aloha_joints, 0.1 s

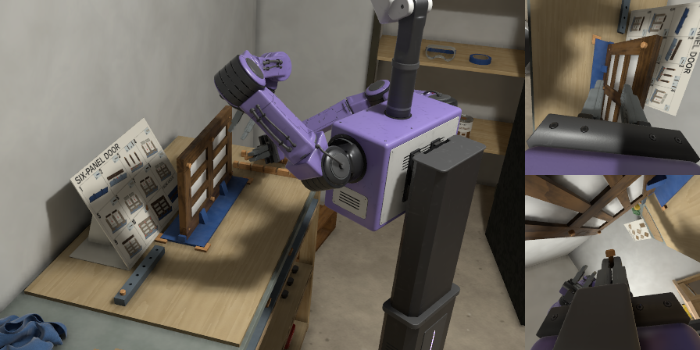R joints 81 26 65 74 46 -70 4, 512 58 1038, -17 98 8, -42 0 -91, 7. L joints 149 34 53 119 -34 -109 43, 433 195 1195, 23 41 -88, 80 44 41, 30. Torso joints 830. Base. Camera -711 1219 1924, 62 -61 -49, -69 -72 3
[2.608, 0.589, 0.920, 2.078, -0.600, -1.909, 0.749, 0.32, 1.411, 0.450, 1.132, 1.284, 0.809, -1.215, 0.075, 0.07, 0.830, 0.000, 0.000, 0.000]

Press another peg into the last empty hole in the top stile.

[2.591, 0.644, 0.843, 2.019, -0.452, -1.823, 0.901, 0.32, 1.284, 0.359, 1.250, 1.185, 0.802, -1.474, -0.168, 0.00, 0.830, 0.000, 0.000, 0.000]
